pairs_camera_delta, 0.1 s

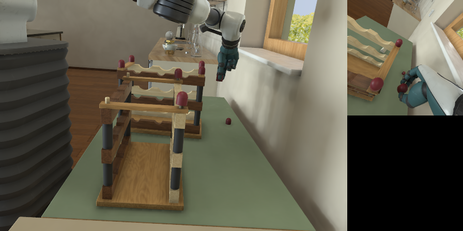R 186 -155 1108, -15 96 25, 23 -21 95, 18, tips 15 29 124, 24 63 126, 6 62 125, -10 38 59, -21 40 53. Base. Camera 455, 7 -95 -32

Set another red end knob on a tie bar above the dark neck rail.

position x=-18 y=-52 z=+21 rotation rx=-1.1 ry=+8.7 rz=+2.1 grip=-15 thumb thumb_x=+1 thumb_y=+13 thumb_z=-3 index index_x=-1 index_y=-9 index_z=-3 middle middle_x=+1 middle_y=-4 middle_z=-2 ring ring_x=+0 ring_y=+0 ring_z=+0 little little_x=+0 little_y=+0 little_z=+0 | base forward=+0 left=+0 turn_left=+0.0
